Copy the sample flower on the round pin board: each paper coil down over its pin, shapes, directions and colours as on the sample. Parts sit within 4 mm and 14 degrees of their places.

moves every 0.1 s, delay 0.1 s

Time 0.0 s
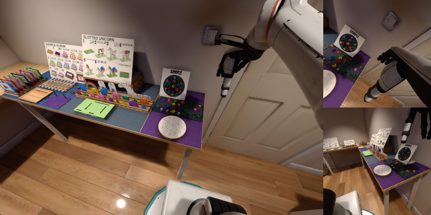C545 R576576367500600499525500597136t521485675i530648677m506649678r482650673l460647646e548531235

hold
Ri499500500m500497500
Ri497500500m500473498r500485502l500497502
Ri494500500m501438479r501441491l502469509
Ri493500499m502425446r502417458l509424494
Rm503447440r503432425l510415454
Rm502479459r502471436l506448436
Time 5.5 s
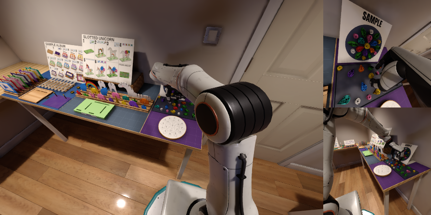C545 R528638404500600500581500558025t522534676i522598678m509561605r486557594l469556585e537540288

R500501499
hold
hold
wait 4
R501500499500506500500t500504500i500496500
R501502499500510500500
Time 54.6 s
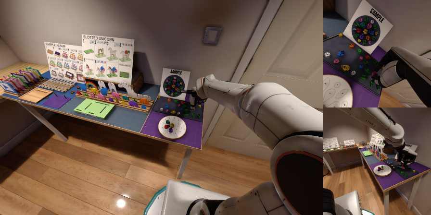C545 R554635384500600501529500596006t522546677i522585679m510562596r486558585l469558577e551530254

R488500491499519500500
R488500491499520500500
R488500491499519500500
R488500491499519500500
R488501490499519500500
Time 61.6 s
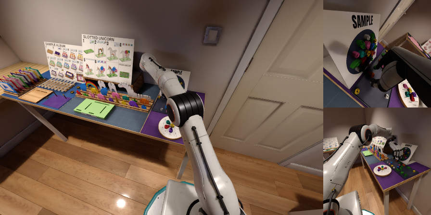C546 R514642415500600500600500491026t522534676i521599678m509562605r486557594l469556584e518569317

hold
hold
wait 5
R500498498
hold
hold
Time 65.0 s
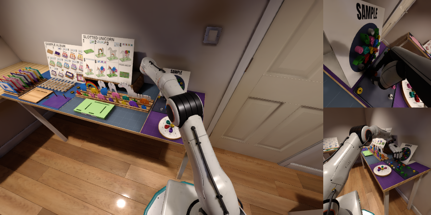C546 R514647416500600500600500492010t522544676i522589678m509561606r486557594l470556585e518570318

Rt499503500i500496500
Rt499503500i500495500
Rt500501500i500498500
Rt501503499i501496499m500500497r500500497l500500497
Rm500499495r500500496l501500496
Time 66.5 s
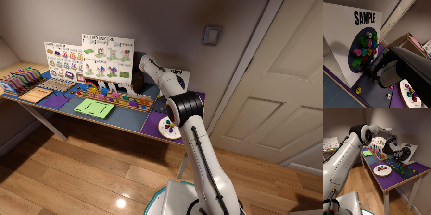C546 R514641415500600500600500492007t521546677i522584679m509563596r486558586l469558577e518569316

R503483482500493500500
R504488473500488500500
R506492466500486500500
R506496461500484500500
R506498458500483500500
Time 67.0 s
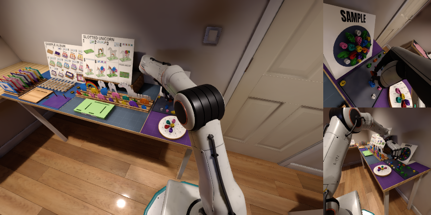C546 R516636401500600500599500514007t521546677i522584679m509563596r486558586l469558577e524549298

R506499455500482499500
R507499455500481499500
R507499455500481500500
R507499455499482500500
R508499454499481500500
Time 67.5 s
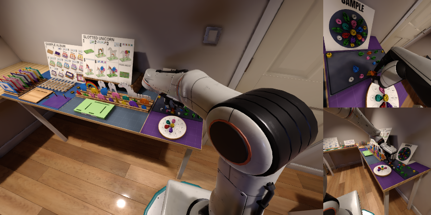C545 R525635377500600501588500548007t521546677i522584679m509563596r486558586l469558577e542532269

R508499454499481500500
R507499455500481500500
R506500458500482500500
R506500465499486500500
R505501473499489500500
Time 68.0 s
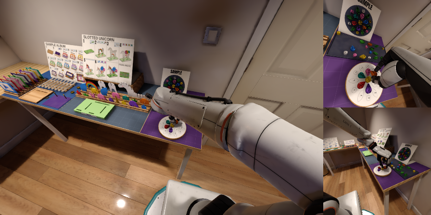C545 R529635355500600501566499575007t521546677i522584679m509563596r486558586l469558577e556530242

R503502483499493500500
R502502490499496500500t502505499r500501499
hold
R501500499
hold
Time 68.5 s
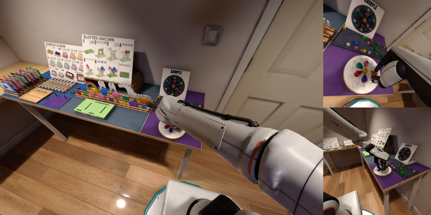C545 R529636350500600500560500580007t523545677i522584679m509563596r486559585l469558577e559531236

hold
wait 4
Rt500506499
hold
hold
hold
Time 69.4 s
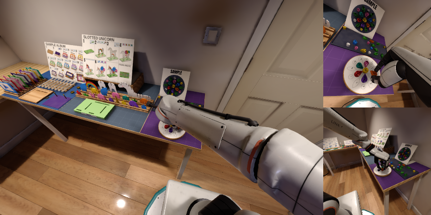C545 R529636350500600500561500580007t522546677i522584679m509563596r486559585l469558577e559531236

hold
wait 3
R499500499500497500500
R498501499500494500500
R499502499
R501503499t499504499i500497499
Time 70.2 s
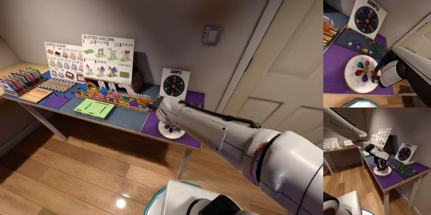C545 R529636349500600500556500583007t522546677i522584679m509563596r486559585l469558577e559531235

R501503499t500501500i500499500
R501503500t500499500i500501500
R500502500500499500500t501499500i500501500
Rt501498500i500502500
R499499500t500498500i499503500
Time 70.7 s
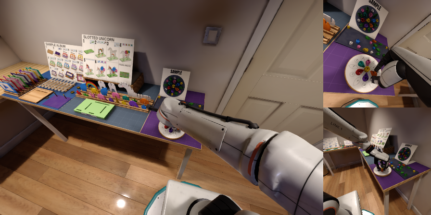C545 R529638349500600500556500583009t523544677i522586679m509563596r486559585l469558577e559531235

R499499501t500495500i499507500m500500502r500500501l500500501
R499499501t499497499m500500503r500498504l501498503
Rr500497505l501498505
Rm499500503r500498504l501499505
Ri500500499m499500503r500500503
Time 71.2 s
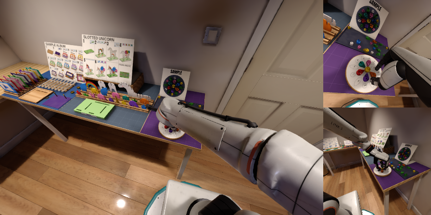C545 R528638350500600500556500583016t522540676i521593679m509563599r486556590l470556582e559531236

Rm499500503r500500502l500500503
R500498500m500500503r500501502
R500496500t500498500i500503500m500500503r500501502
R500495499
R500495500500501500500t500497500i500503500m500499502
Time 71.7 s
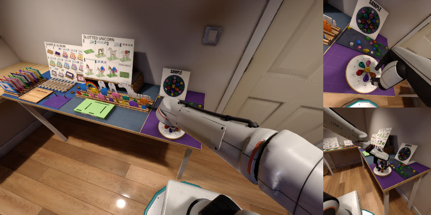C545 R528636350500600500556500583018t522539676i522594678m509563604r486557593l469556585e559531235

R499495503500503500500t500495500i500505500
R498497508500505500500
R497498514500508500500i499503500
R496499519500511500500t500499500
R495499524500514500500
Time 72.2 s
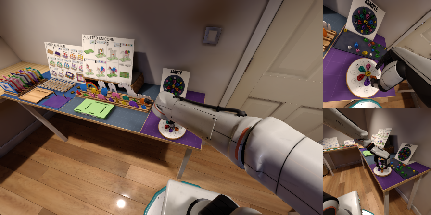C545 R526635356500600500566500575025t521534676i522599678m509562605r486557593l469556585e555530243

R494499526500516500500
R493500528500517500500
R493500528500517500500
R493500528500517500500
R494499528500517500500
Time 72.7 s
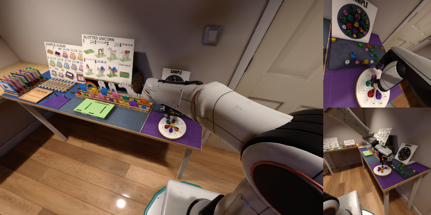C545 R522635370500600500586500551025t521534676i521599678m509562605r486557593l469556585e543531265

R494499528500517500500
R493499528501517500500
R493500528501517500500
R494500527500517500500
R494500527500517500500
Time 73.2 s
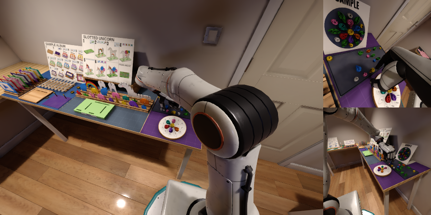C546 R512636386500600500598500520025t521534676i521599678m509562605r486557593l469556585e526541286

R494500527500516500500
R495502523500514500500
R496506518501511501500
R497509512501507501500
R499509507501504500500
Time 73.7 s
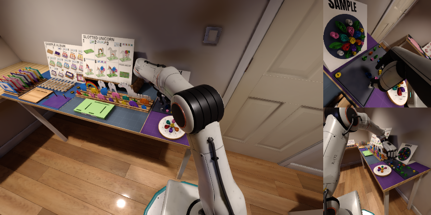C546 R509639397500600500600500496025t521534676i521599678m509562605r486557593l470556585e520553302

R500506503
R501503500
R501500499500500501500
hold
hold
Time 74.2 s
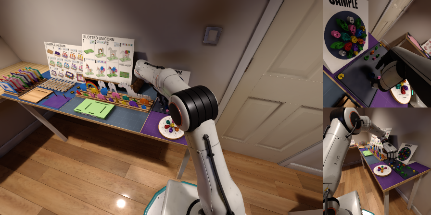C546 R509641398500600500600500494025t521534676i521599678m509562605r486557593l470556585e520554303

hold
R500499499
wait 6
R501499498
hold
hold
hold
Rt500505500i500496500
R500500499
R500503498i500496500
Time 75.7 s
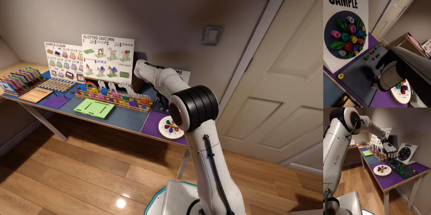C546 R509641398500600500600500494022t522536676i522597678m509561605r486557593l470556585e519554303

R501506498t500501500i500499500
R501508499t500503499i500496499m500500497r500500497l501500497
R501509499t500499500i499500500m500501500r500500501l501500500
R501507499t500502500i500497500m500500499r500500499l500500499
R501504499t500502500i500498500m500500497r500501497l500501497
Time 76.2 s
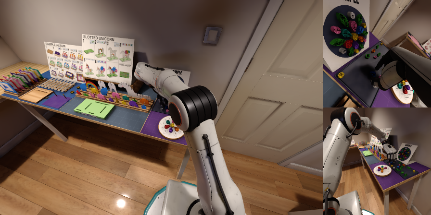C546 R509646398500600500600500495017t522539676i522594678m509562604r486557593l470556584e519555304

Rt500500501i500499500m500500502r500500501l500500501
Rt500501500i500498500m500500502r500500502l501500501
Rt500503499i500497499m500500499r500500499l501500499
Rt500505500i500496500m500501501r500500501l500500501
R500499499
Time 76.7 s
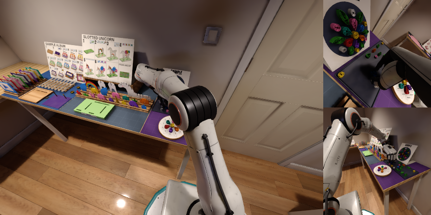C546 R509646398500600500600500495012t522543676i522591677m509561603r486557591l470556582e519555304

Ri500498501
Rt499504500i500496500
Rt499504500i500495500
Rt499505500i500495500
Rt500502499i500497499m499500499r500500499l501500499
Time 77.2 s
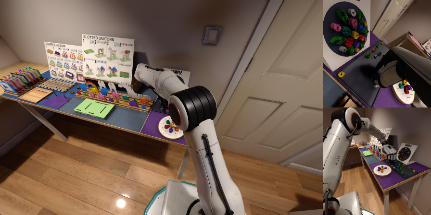C546 R509646398500600500600500495007t521547677i522587679m509562605r486557594l470556585e519555304

Rt501504498i501496498m500500496r500500496l501500496
Rt501507498i501494498m500499495
Rm500500495r500500496l500500496
Rt501506499m500500495r499501496l500501497
hold
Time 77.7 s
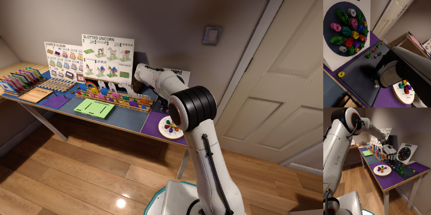C546 R509646398500600500600500495006t521547677i522586678m509562600r486557589l470556580e519555304

Rt501506499m500500497r499501497l500501498
R501497499
R501493499
R501488499
R501484498500499500500
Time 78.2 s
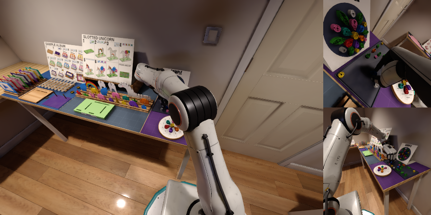C546 R509645398500600500600500494006t521547677i522586678m509563596r486558585l469557578e519555303

R501482497500497500500
R502481495500495500500
R503486492500491500500
R504491489500487500500
R506495486500484499500
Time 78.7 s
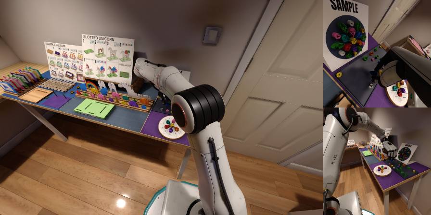C546 R510637396500600500600500505006t521547677i522586678m509563596r486558585l469557578e522548296

R507496485501482499500
R506498485501481500500
R506498485500481500500
R506499485500481500500
R506499485501482500500
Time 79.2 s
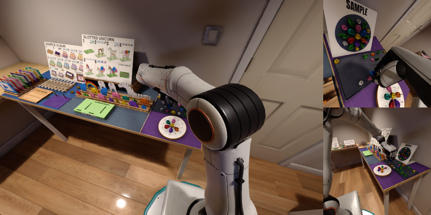C546 R513636388500600500592500539006t521547677i522586678m509563596r486558585l469557578e529538281

R507499484501481500500
R507498484500481500500
R506498485500482500500
R506499485500482500500
R507499485500481500500
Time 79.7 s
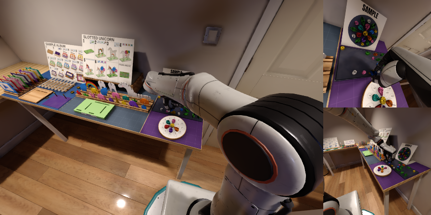C545 R522635381501600500572500569006t521547677i522586678m509563596r486558585l469557578e544531265

R507499485501481501500
R506498485501481501500
R507498484500482500500
R507499485500482500500
R507500485500481501500
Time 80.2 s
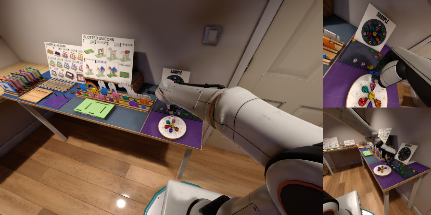C545 R525635373501600500543500590006t521547677i522586678m509563596r486558585l469557578e551530250

R506499485500481501500
R506499485500482500500
R506499485500482500500
R507499485500481501500
R507499486500482501500
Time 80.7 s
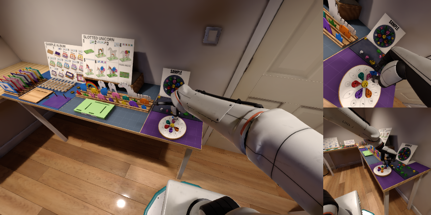C545 R528635365501600500508500600006t521547677i522586678m509563596r486558585l469557578e554530237

R506500487500484501500
R504500489499485501500
R504500490499487501500
R503501493500490501500
R502502495500494500500
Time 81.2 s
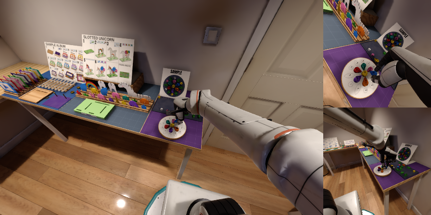C545 R531635359500600500480500598006t521547677i522586678m509563596r486558585l469557578e553531232

R501502497500497500500
hold
R501500500499500501500
hold
hold
